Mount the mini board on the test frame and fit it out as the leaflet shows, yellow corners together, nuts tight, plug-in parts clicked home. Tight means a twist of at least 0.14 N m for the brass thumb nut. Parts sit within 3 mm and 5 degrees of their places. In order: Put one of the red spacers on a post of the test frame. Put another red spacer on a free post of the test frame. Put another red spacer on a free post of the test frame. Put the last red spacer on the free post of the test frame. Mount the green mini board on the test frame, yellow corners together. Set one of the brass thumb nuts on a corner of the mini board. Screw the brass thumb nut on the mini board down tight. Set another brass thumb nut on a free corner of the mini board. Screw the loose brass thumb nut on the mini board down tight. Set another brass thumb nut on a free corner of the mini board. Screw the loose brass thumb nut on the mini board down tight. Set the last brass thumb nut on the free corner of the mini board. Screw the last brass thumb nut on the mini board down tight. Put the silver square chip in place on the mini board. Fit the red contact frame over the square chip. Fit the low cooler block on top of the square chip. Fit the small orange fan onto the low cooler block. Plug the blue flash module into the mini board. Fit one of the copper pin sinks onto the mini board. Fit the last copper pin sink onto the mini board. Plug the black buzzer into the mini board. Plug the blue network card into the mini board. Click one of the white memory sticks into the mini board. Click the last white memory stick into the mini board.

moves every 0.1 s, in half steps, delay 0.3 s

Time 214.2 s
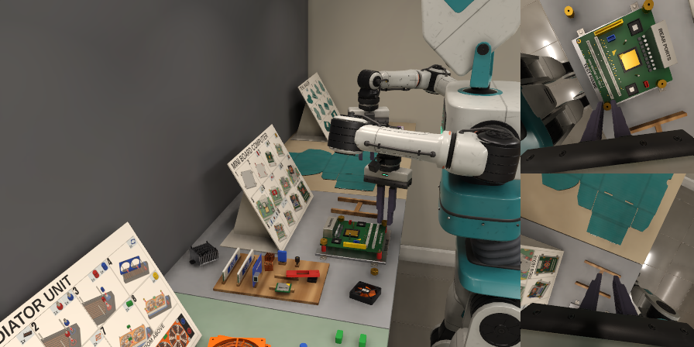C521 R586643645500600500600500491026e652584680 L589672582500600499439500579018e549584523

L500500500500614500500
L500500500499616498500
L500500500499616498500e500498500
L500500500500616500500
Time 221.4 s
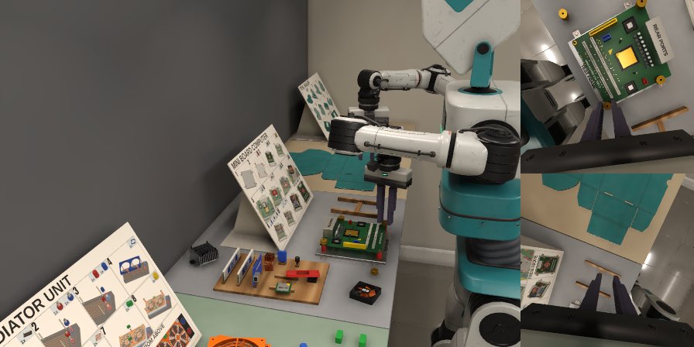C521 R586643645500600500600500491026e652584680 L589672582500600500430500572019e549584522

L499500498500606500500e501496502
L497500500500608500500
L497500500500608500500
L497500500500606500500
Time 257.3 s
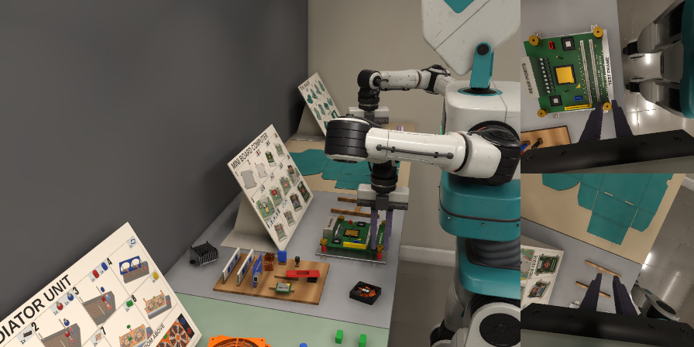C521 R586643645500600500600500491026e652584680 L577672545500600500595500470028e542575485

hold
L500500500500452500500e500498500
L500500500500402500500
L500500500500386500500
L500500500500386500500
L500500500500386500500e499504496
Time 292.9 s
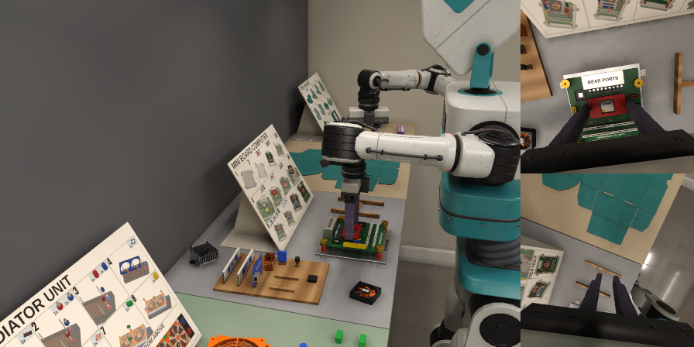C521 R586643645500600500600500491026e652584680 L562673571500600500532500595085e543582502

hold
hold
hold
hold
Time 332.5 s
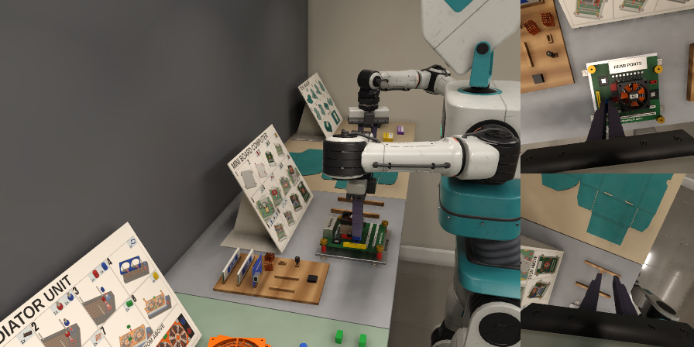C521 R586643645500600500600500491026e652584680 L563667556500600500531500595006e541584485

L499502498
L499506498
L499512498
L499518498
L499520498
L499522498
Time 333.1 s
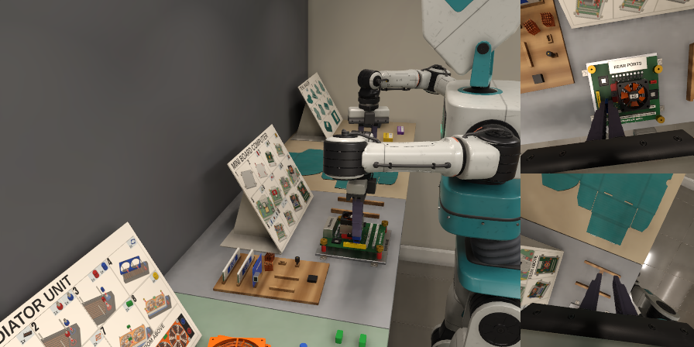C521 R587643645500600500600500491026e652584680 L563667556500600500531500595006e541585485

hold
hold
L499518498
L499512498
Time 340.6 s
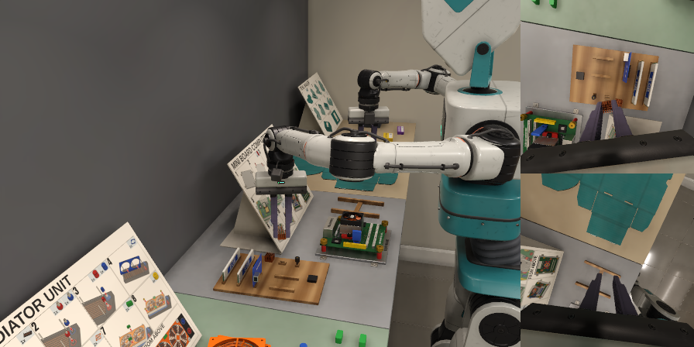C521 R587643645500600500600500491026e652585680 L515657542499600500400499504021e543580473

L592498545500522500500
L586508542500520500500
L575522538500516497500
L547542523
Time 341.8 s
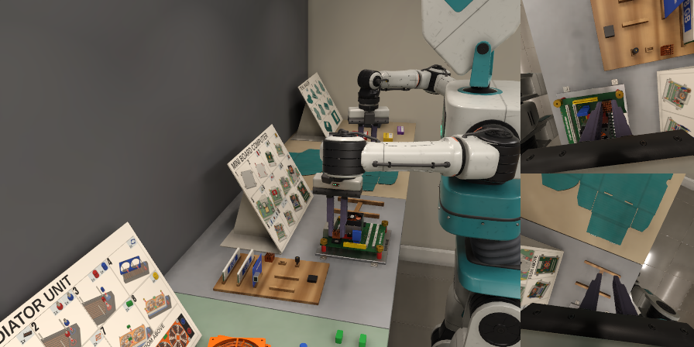C521 R587643645500600500600500491026e652584680 L550669559500600500405500532021e541585486

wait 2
L498502501
L500506503498500501500
L501508504e500496516
L500510503498500501500
L499510498
L499510498
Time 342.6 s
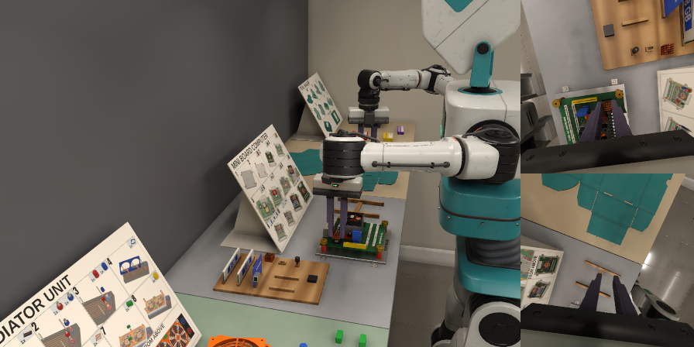C521 R587643645500600500600500491026e652584680 L550670560500600499405500532021e541584488

L500510500
L501510502
L499508498
L500500500500500500500
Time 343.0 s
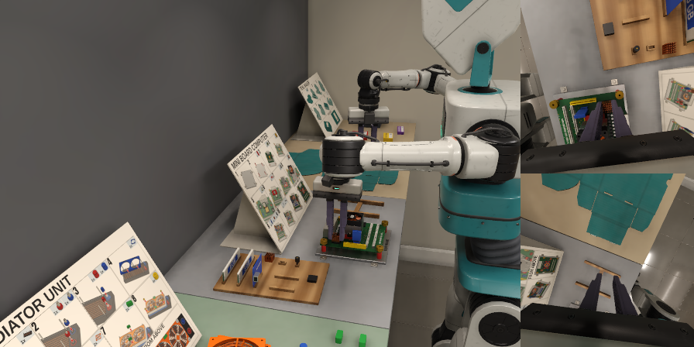C521 R587643645500600500600500491026e652584680 L550672560500600499405500532021e541585488

hold
hold
hold
hold
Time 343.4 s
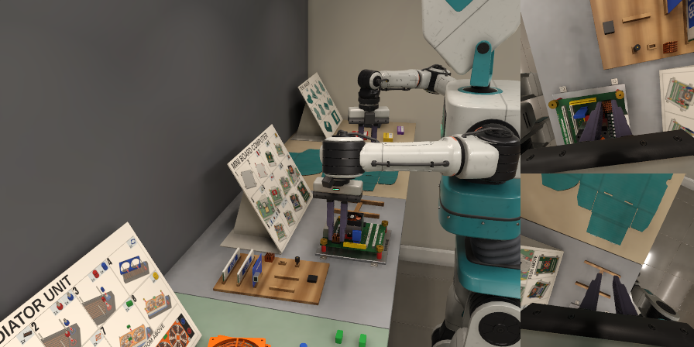C521 R587643645500600500600500491026e652584680 L550672560500600499405500532021e541585488

hold
L499504498
L499508498
L499512498
L499516498
L499522498
L499524498
hold
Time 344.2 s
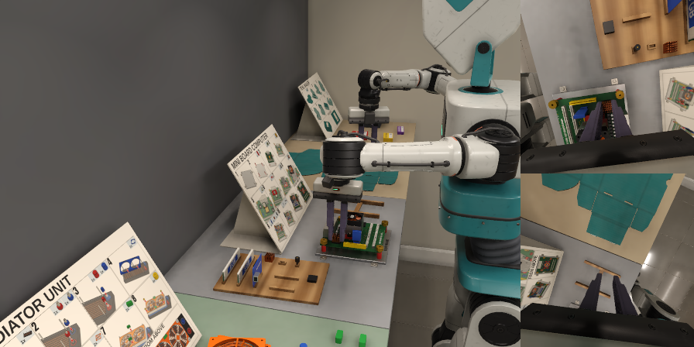C521 R587643645500600500600500491026e652584680 L550672560500600499405500532021e541586488

L499526498
hold
hold
L499518498
L499512498
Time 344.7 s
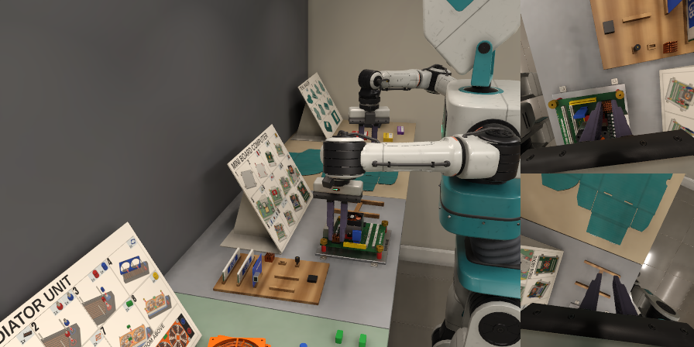C521 R587643645500600500600500491026e652584680 L550673560500600499405500532021e541586488

L499506498
L499500498
hold
hold
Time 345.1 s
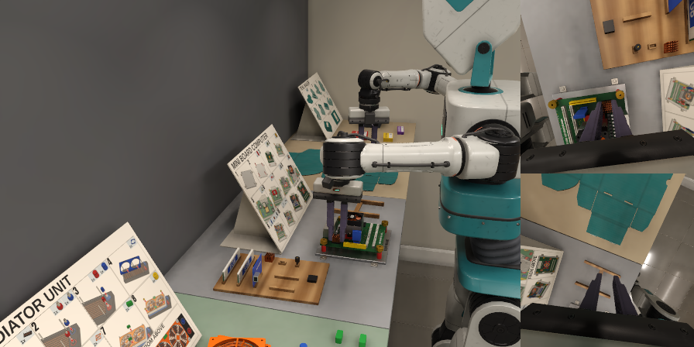C521 R587643645500600500600500491026e652584680 L550673560500600500405500532021e541586488

hold
L499500498498500501510
L499500498498500501508
hold
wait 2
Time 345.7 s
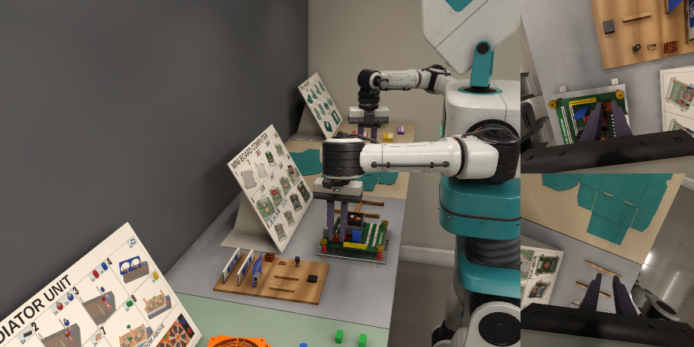C521 R587643645500600500600500491026e652584680 L550673560500600500405500532021e541586488

hold
hold
hold
L500476500
L497452500500500500509
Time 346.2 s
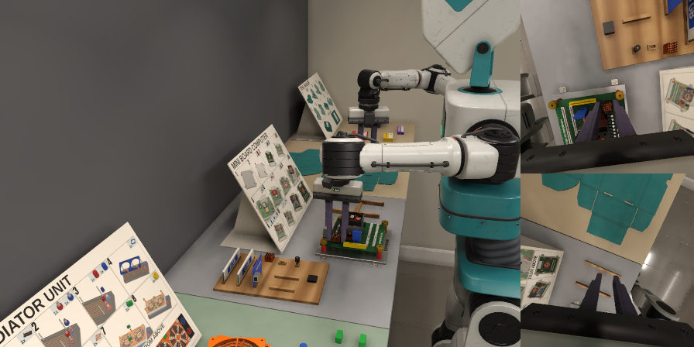C521 R587643645500600500600500491026e652584680 L549673559499600499405500532029e541586488

L483432496
L468430491500492500500
L444456485500460500500e503476479
L425490480500428500500e503488479
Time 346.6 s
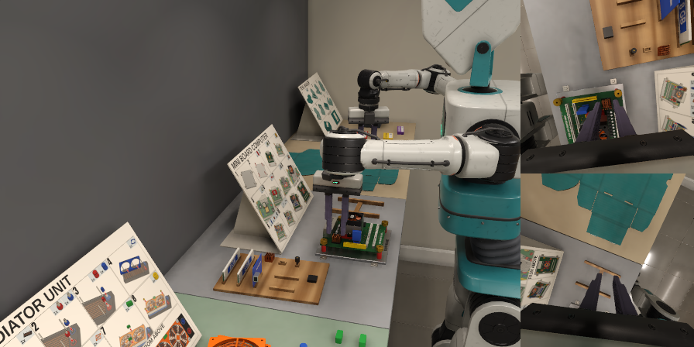C521 R587643645500600500600500491026e652584680 L548663559499600499405499532029e541581486

L417512477500416500500
L417516477502414499500
L418516476501414502500
L418518476501416502500e499506498
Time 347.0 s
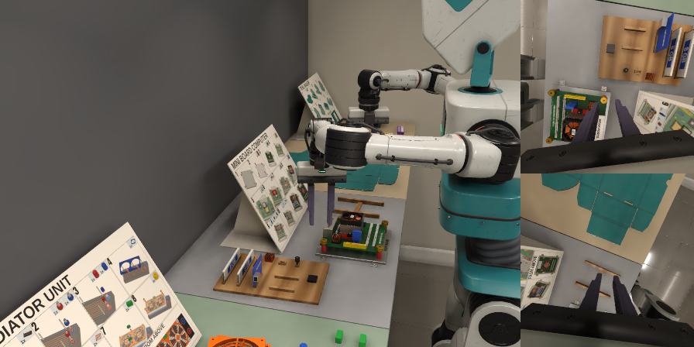C521 R587643645500600500600500491026e652585680 L531659554500600499402500478038e542579482

L418518478500418500500
L422514480500420500500
L435514482500430503500
L447512485500446503500
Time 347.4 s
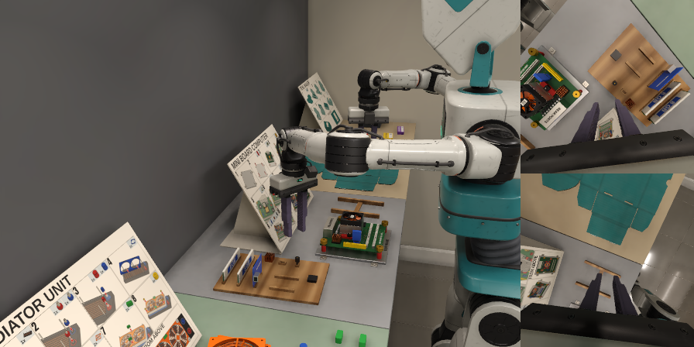C521 R587643645500600500600500491026e652584680 L515662550501600500430500429038e541581481

L465516490501470502500
L480520496
L490514498
hold
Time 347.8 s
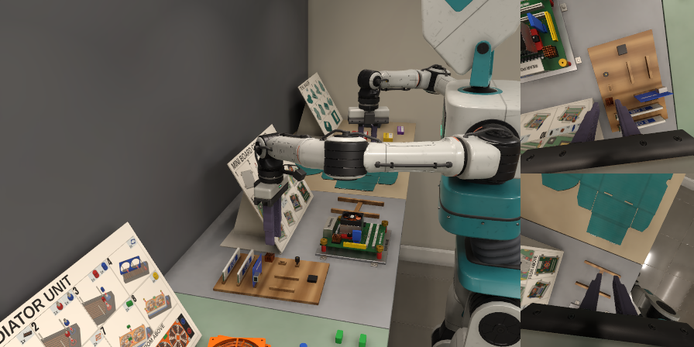C521 R587643645500600500600500491026e652584680 L503665546501600500464500407038e541584483

hold
hold
hold
hold
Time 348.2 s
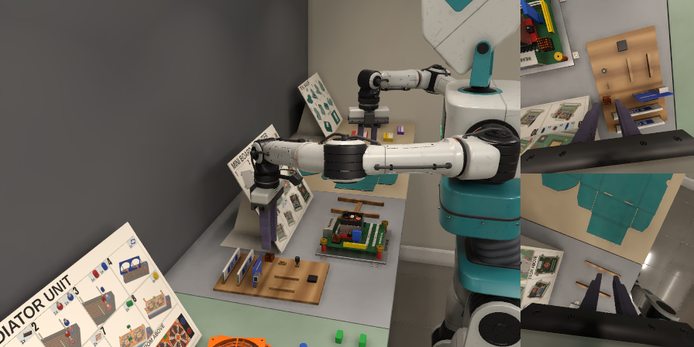C521 R587643645500600500600500491026e652584680 L502667546500600500464500407038e541586483

hold
L500516500
L500532500499500498500
L498540501
L500538503e499510511
L501534502e499510508
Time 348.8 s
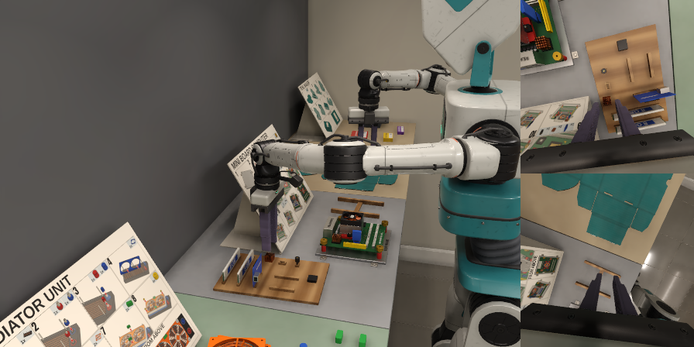C521 R587643645500600500600500491026e652584680 L502671546501600500464500407038e541587484

L500526500
L500516500
hold
hold
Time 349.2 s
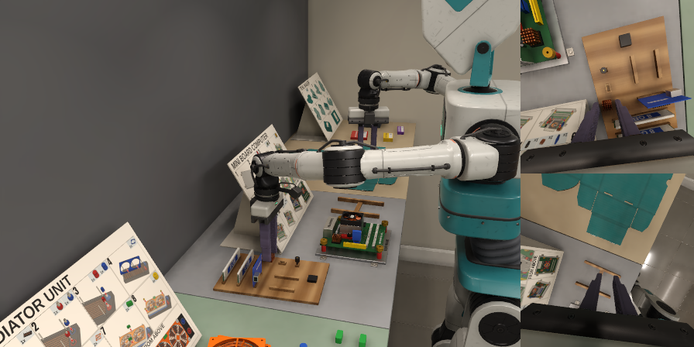C521 R587643645500600500600500491026e652584680 L502678546501600500464500407038e541590486

L500498500500500503462
hold
hold
hold
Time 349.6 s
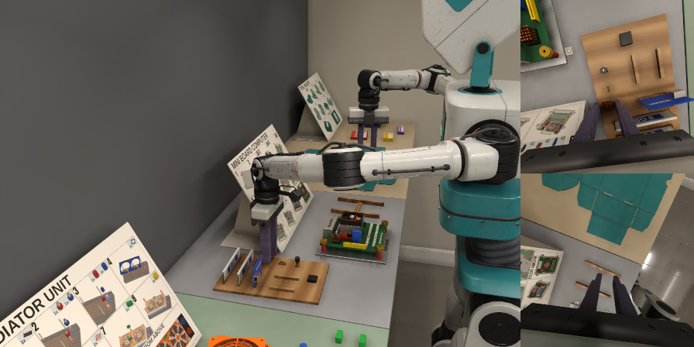C521 R587643645500600500600500491026e652584680 L502679546500600500464500407038e541591486

hold
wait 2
L498500501
hold
hold
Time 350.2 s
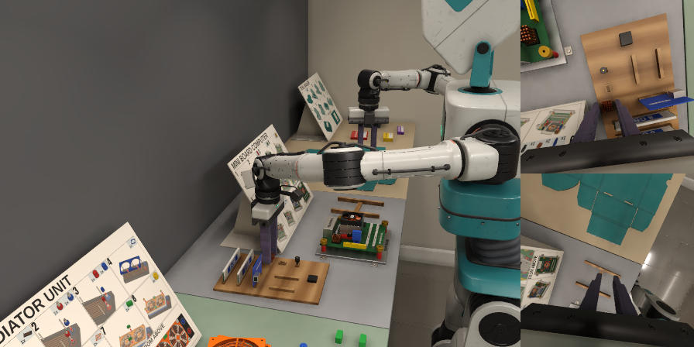C521 R587643645500600500600500491026e652584680 L502678546499600500464500407023e541590486

hold
L503476500500512500500
L508452501500528500500
L535442507500540500500
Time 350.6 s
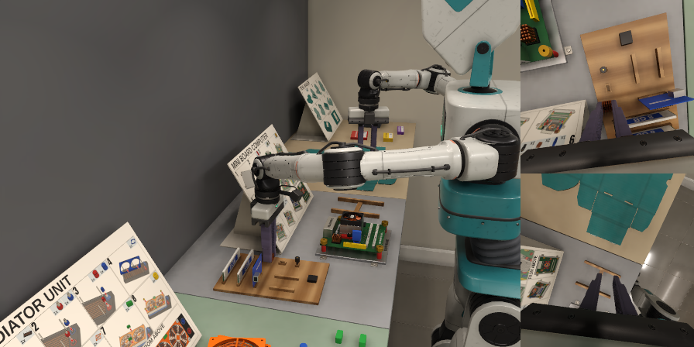C521 R587643645500600500600500491026e652584680 L501678546499600500464500407021e541590486

L567446516499550498500
L586452523499552498500e502466487
L596460528499552498500e503468492
L598468534500552497500e501478507
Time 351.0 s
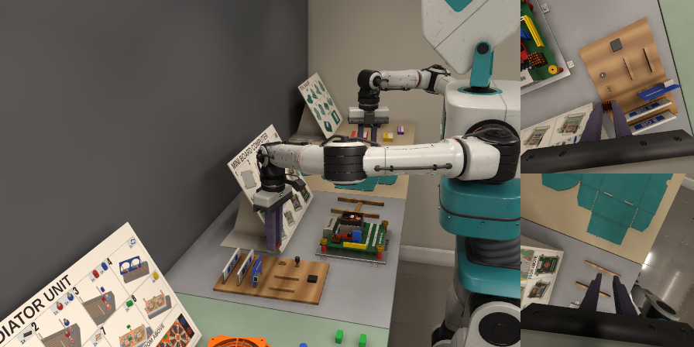C521 R587643645500600500600500491026e652584680 L509667548499600500439499421021e541585482

L596470541500550497500e500482518
L594474548499548498500e500482534
L593478552499546498500
L591482556499544498500
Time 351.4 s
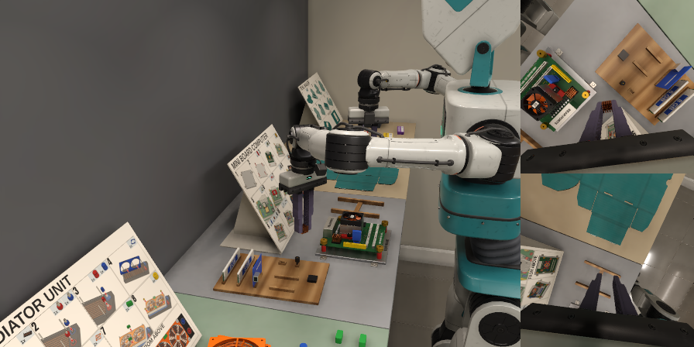C521 R586643645500600500600500491026e652584680 L530659556499600500413499451021e542579483

L591486559500544497500
L589492563502542499500
L586498563502540499500e512496575
L581510563502540499500e514502575
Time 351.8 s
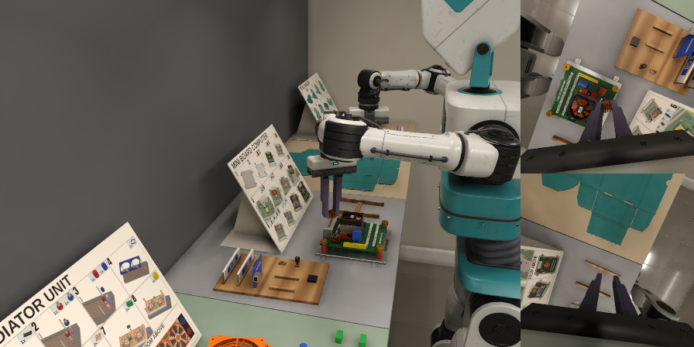C521 R587643645500600500600500491026e652585680 L551655568500600499401500484021e542577495

L571526558502538499500e516514571
L551546541502532499500
L527556522503526500500
L511548509503520500500
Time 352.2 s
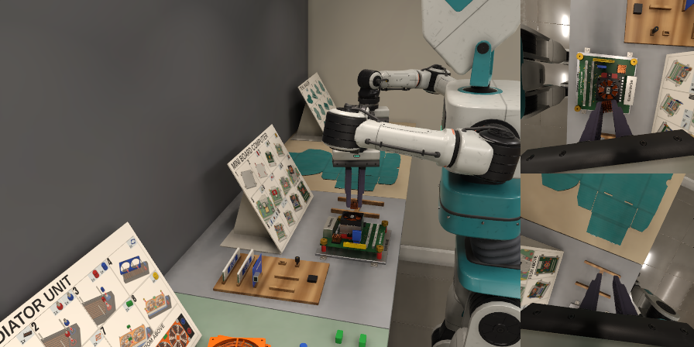C521 R587643645500600500600500491026e652584680 L569657582500600499401500515021e545578512

L501534502500514500500
L498518501
L500506500500502500500
hold
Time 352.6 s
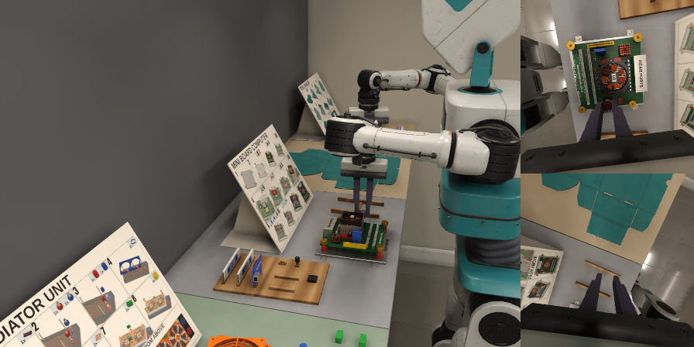C521 R587643645500600500600500491026e652584680 L572668585500600500405500530021e546584516

hold
hold
hold
hold
hold
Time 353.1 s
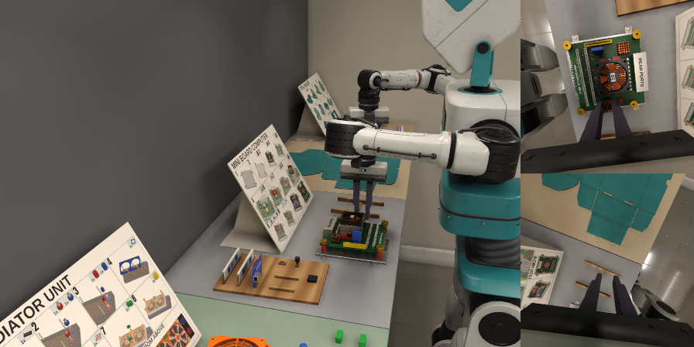C521 R587643645500600500600500491026e652584680 L572668585500600500405500531021e546584516

hold
L500502500502500499500
L499504498503500500500
L499508498503500500500
L500508500
L500508500
L500508500
L500510500
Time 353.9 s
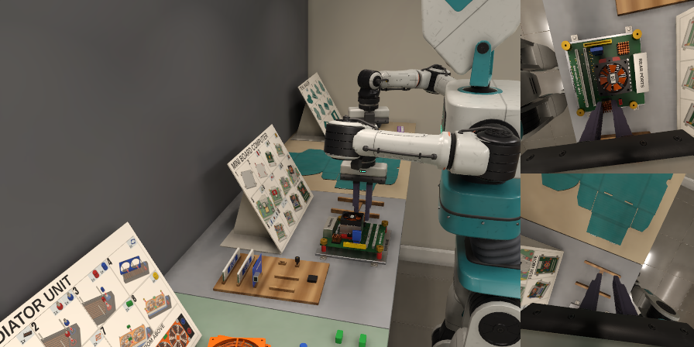C521 R587643645500600500600500491026e652584680 L572670585500600502405500531021e546585515

L501510502
L501508502
L500508500
L499506498
